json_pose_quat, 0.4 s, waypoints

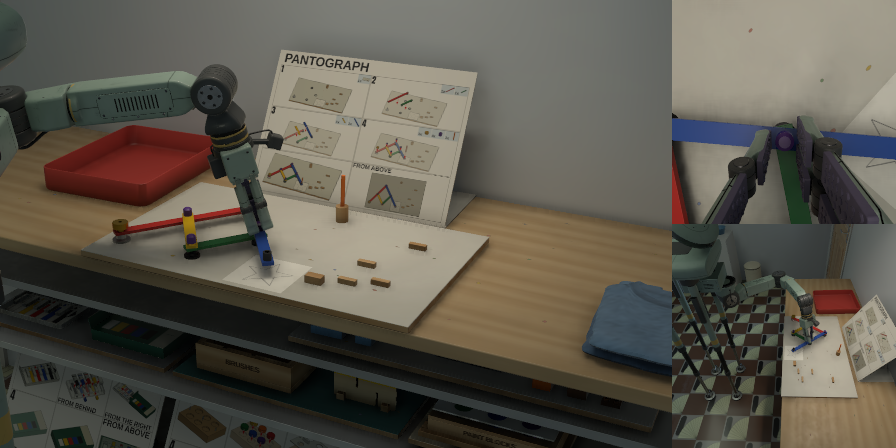R 716 -218 62, 16 -21 -97, -79 -61 0, 22. Base. Camera -768 -976 753, 85 35 -39, 38 -92 0
{"arm": {"position": [0.716, -0.218, 0.062], "rotation": [0.060, 0.889, -0.439, 0.118], "gripper": 0.022}, "base": [0.000, 0.000, 0.000]}

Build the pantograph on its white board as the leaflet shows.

{"arm": {"position": [0.716, -0.218, 0.066], "rotation": [0.060, 0.889, -0.439, 0.117], "gripper": 0.028}}
